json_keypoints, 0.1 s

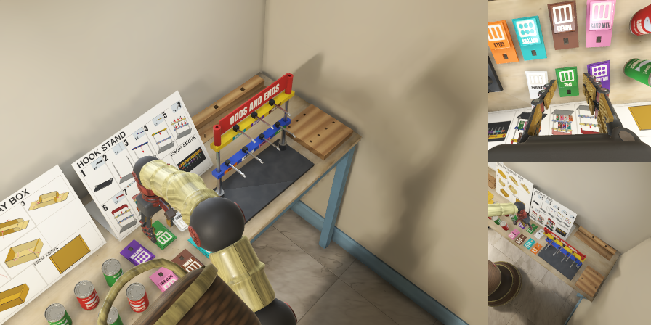R 650 7 81, 0 0 -100, -18 98 0, 59. Base. Camera -220 281 1481, 53 -35 -78, -54 -84 1
{"arm": {"points": [650.1, 7.0, 201.5, 656.7, -31.5, 81.4, 642.8, 46.0, 81.6]}, "base": [0.0, 0.0, 0.000]}

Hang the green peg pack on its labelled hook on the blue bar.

{"arm": {"points": [653.6, 0.3, 188.8, 663.3, -38.4, 68.9, 644.7, 38.2, 68.6]}, "base": [-0.1, 0.2, 0.000]}
